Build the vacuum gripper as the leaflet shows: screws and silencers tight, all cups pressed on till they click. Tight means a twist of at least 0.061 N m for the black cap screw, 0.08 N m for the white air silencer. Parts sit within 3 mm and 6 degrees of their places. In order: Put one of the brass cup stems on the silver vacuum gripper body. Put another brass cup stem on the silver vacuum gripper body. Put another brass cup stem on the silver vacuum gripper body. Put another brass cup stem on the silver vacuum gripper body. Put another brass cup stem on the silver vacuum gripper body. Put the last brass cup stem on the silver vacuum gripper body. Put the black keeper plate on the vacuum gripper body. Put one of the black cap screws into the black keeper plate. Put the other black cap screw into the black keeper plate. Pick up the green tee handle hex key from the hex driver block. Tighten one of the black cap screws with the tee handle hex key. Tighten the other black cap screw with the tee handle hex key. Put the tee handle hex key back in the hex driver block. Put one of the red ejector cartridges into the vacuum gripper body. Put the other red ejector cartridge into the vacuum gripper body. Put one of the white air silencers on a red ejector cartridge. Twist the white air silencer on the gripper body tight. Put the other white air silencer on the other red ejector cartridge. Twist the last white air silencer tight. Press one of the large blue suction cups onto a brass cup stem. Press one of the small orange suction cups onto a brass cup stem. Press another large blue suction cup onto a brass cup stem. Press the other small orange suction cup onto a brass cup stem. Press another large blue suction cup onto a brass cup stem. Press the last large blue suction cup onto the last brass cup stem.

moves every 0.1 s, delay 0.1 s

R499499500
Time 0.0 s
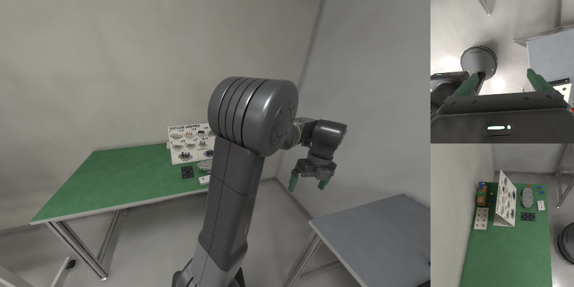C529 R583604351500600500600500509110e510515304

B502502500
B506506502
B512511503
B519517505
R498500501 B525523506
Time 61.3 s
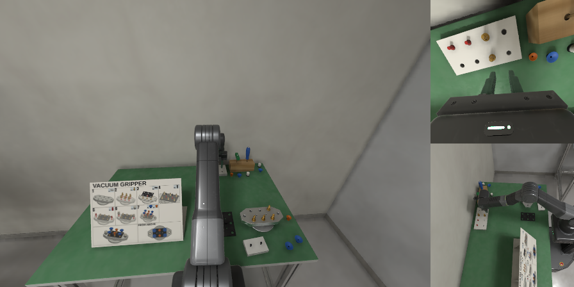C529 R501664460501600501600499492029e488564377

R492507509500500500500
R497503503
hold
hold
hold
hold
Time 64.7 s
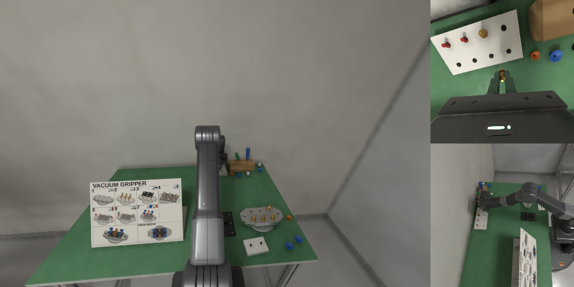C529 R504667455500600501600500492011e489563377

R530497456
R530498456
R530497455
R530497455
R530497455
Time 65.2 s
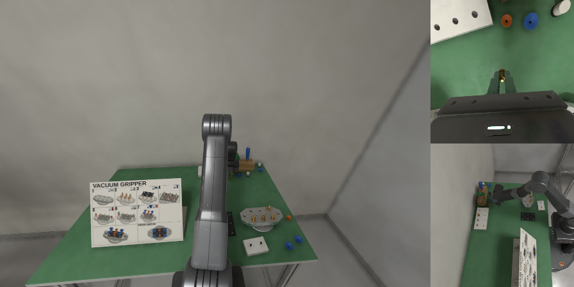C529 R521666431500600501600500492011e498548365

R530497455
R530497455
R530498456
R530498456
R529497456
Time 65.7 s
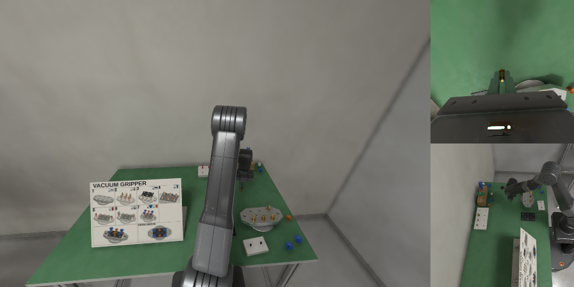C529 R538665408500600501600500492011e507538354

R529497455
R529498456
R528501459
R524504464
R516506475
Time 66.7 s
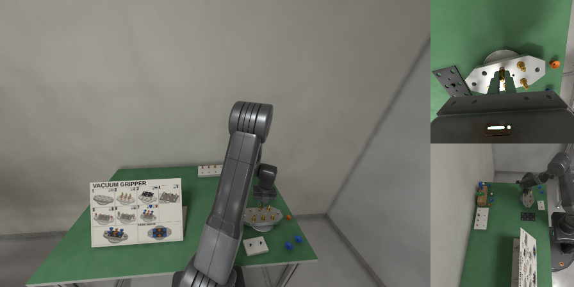C529 R557668380500600500600500492011e520532342

hold
hold
R499499500
R498499500
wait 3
R500501499
R500503499
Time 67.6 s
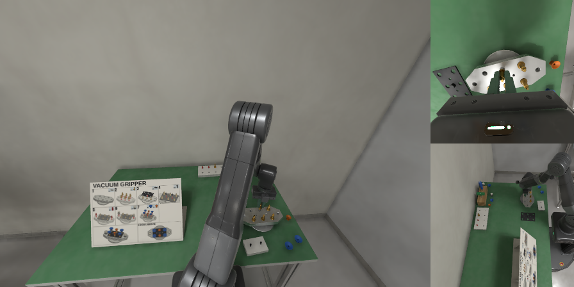C529 R557667380500600500600500492011e520532342

R499504499
R499504499
R499504499
R499504499
R499504499
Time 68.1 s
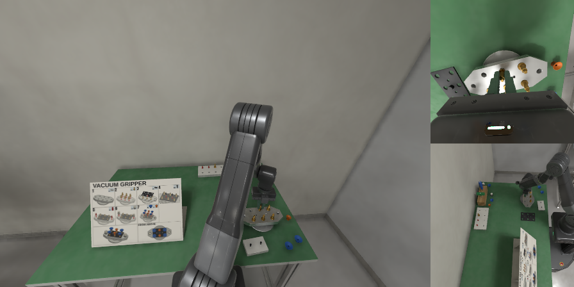C529 R557670380500600500600500492011e520534344

R499504499
R499504499
R499504499
R499503499
hold
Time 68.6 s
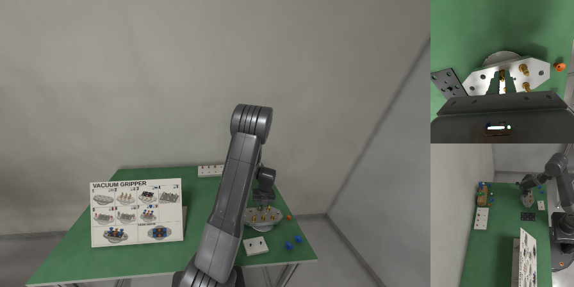C529 R557673380500600500600500492011e521535346

hold
R499499499
hold
hold
hold
R499499499500500500513
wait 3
R500497499
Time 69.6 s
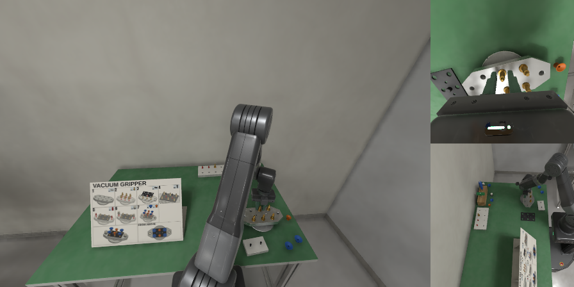C529 R557673380500600500600500492024e521535346

R500492499
R499485499
R498477500
R496475505501499500504
R489479516501498501500
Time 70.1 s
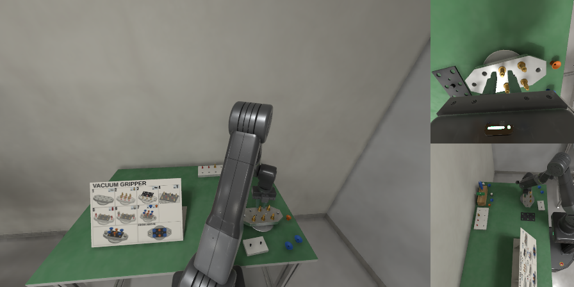C529 R557667380500600500600500492024e519532342

R481486529502498501500
R474493539503497500500
R471498544504496500500
R470501546504496501500
R470501546504497501500
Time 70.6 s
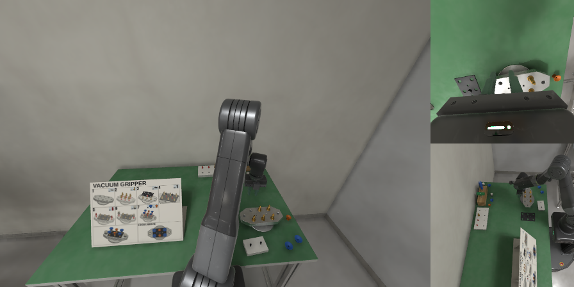C529 R546660396500600504600501497028e512531344

R471502545504497500500
R471501545504496500500
R470502545504496501500
R470501545504497501500
R471501545504497500500
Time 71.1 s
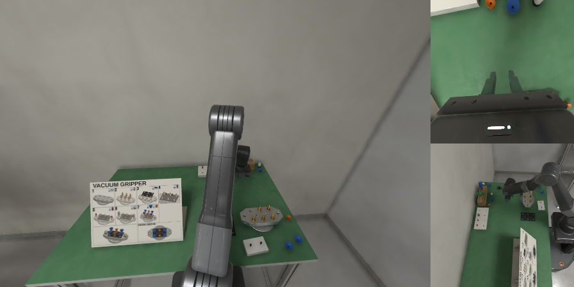C529 R530662422498599511600502504028e504538355

R471502545504496500500
R471502545504496500500
R471501546504497500500
R471501546505497501500
R471502545505496501500
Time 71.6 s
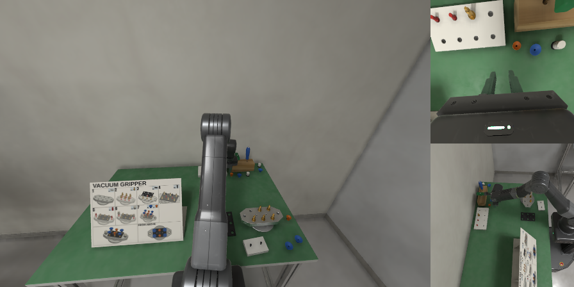C529 R515663447497599517599501510028e496548366

R471502545504496500500
R472503544504497500500
R474505541504497500500
R479507533504497500500
R487508522
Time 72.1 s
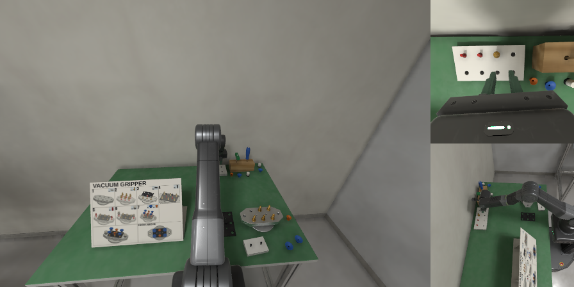C529 R499665471496597523599501517028e488563377

R494506511
R498503504
R499500500
hold
hold
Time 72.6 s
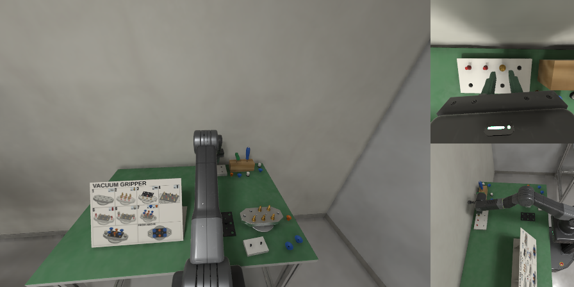C529 R495668477495597525598500518028e486569380

hold
hold
R501499499
hold
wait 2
R500503500
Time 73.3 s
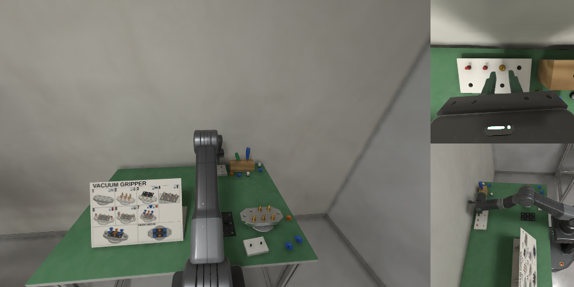C529 R496668477495597525598500518028e487569380

R499509501
R499517503
R499521505
R499518504
R499512502
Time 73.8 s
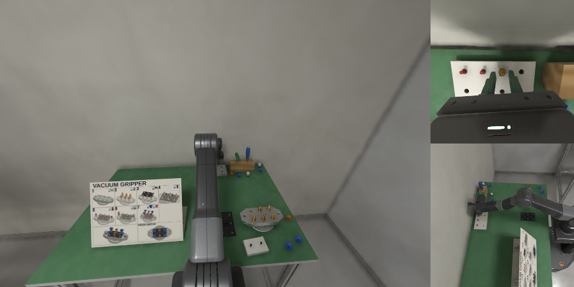C529 R495676479495597525598500518028e486574383

R499505500
hold
hold
R500499499500500500472
hold
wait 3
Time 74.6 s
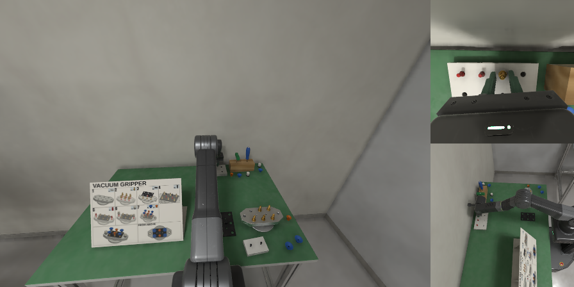C529 R495678480495597525598500518028e486577384

hold
hold
hold
R500496499
R500489499
R502481496
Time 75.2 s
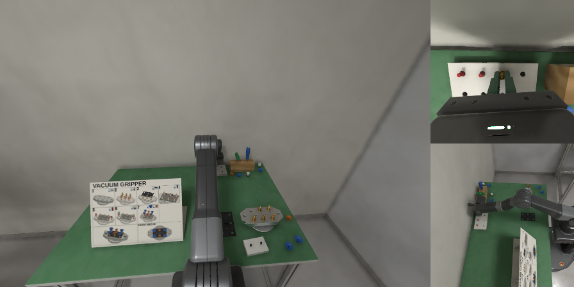C529 R495677480495597525598500518011e486577384

R504476491
R509477479500502500500
R516483465500503500500
R522489454500503500500
R524494450500504500500
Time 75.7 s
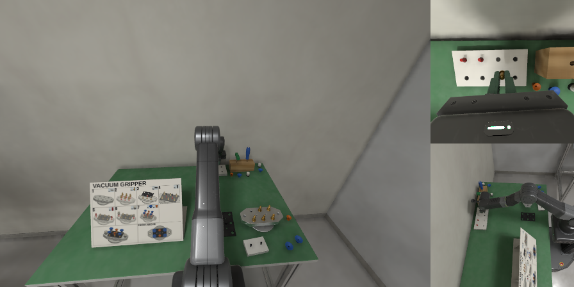C529 R500667469496597526599500515011e488564377

R524497449500504500500
R524498449499503499500
R525497448499503499500
R524497449500504500500
R524497449500504500500
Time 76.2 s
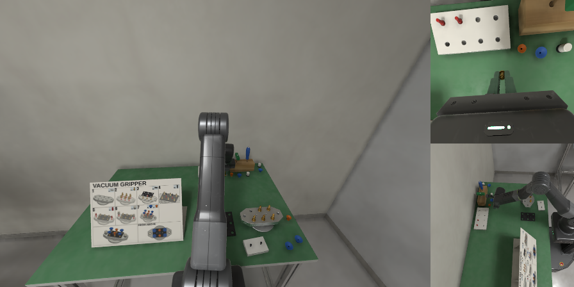C529 R514666442498597526600500509011e495546364

R524498449499504500500
R524498449499504500500
R524498448499504500500
R524497448500504500500
R524497449500503500500
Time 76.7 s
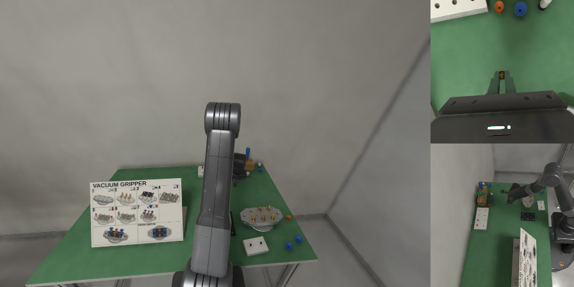C529 R527665414499597526600500501011e502535351

R524498449500503499500
R524498449500504499500
R523500451499504500500
R521502454499504500500
R517505463
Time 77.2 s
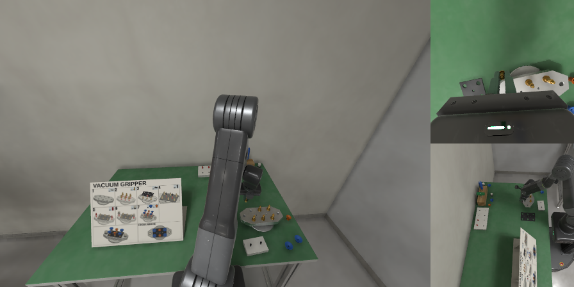C529 R540665388501597526600500495011e509527338

R510508476500501500500
R505507489500501500500
hold
hold
R499499499
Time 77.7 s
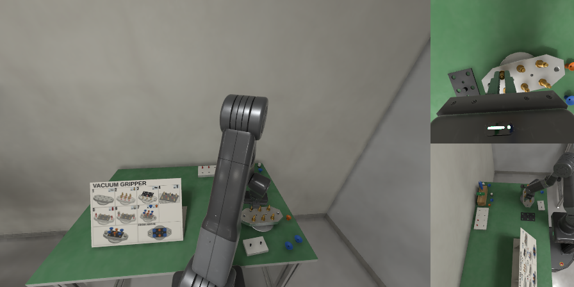C529 R545667379502597526600500492011e514527336

hold
R499501499
R499503499
R499504499
R499504500
R499504500
